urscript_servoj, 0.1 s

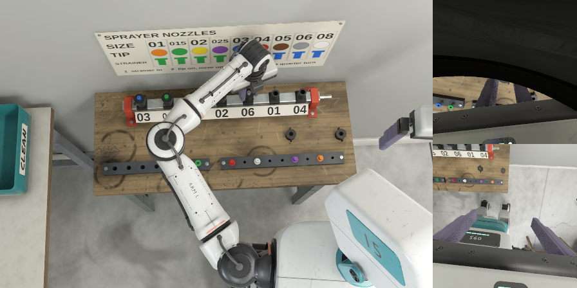R joints 152 22 -95 79 -34 116 -112, 300 -100 494, 0 0 -100, 0 -100 0, 128. L joints 97 39 -97 82 96 -88 70, 534 227 107, 0 0 -100, 44 -90 0, 30. Torso joints 385. Base. Camera 46 279 1399, 25 2 -97, 6 -100 -1
servoj([2.6474, 0.3879, -1.6630, 1.3843, -0.5918, 2.0189, -1.9540]) # right
rq_move(0) # right
servoj([1.6848, 0.6740, -1.6948, 1.4383, 1.6692, -1.5288, 1.2131]) # left
rq_move(194) # left
set_torso([0.385])
set_base([0.000, 0.000, 0.0000])

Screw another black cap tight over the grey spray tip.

servoj([2.6470, 0.3891, -1.6631, 1.3869, -0.5918, 2.0175, -1.9530]) # right
servoj([1.6700, 0.6705, -1.6755, 1.4398, 1.6496, -1.5429, 0.7319]) # left
rq_move(214) # left
set_base([0.000, 0.000, 0.0003])
